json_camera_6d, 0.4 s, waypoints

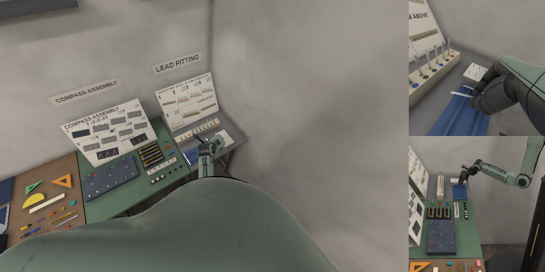R 50 49 973, -20 24 95, 81 -50 30, 0, tips 19 46 148, 22 66 150, 8 53 78, -13 50 70. Base. Head 14 56. Camera 1689, 0 -56 -83
{"arm": {"position": [0.050, 0.049, 0.973], "rotation": [-0.548, -0.831, 0.095, 0.812, -0.501, 0.298], "gripper": 0.000, "thumb": [0.019, 0.046, 0.148], "index": [0.022, 0.066, 0.150], "middle": [0.008, 0.053, 0.078], "ring": [-0.013, 0.050, 0.070]}, "base": [0.000, 0.000, 0.000], "head": [0.250, 0.980]}

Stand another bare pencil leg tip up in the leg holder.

{"arm": {"position": [0.017, 0.035, 0.954], "rotation": [-0.873, -0.488, -0.023, 0.457, -0.833, 0.312], "gripper": 0.000, "thumb": [0.020, 0.054, 0.146], "index": [0.023, 0.057, 0.148], "middle": [0.008, 0.054, 0.077], "ring": [-0.013, 0.051, 0.068]}, "base": [0.000, 0.000, 0.000], "head": [0.250, 0.980]}
